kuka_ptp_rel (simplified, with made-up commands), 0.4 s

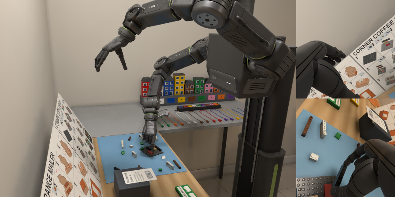R joints 48 58 -92 112 61 -29 -13, 371 -144 855, 0 -1 -100, 34 94 -1, 29, tips 13 11 104, 13 67 105, 5 38 52, -8 36 47, -18 35 43. L joints 124 12 -110 87 88 -69 76, 568 -23 1250, 0 0 -100, -100 0 0, 81, tips 13 10 103, 18 -89 104, 3 -90 105, -11 -90 102, -24 -88 86. Torso joints 835. Base. Camera 697 898 1412, -27 -92 -29, -96 27 1

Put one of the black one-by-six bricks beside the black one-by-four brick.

R: PTP_REL {A1 -18.32, A2 5.43, A3 15.58, A4 5.94, A5 -29.97, A6 -5.61, A7 38.85}
R: GRIP(13.3)
L: PTP_REL {A1 -0.05, A2 0.01, A3 -0.01, A4 -0.08, A5 0.00, A6 0.03, A7 -0.07}
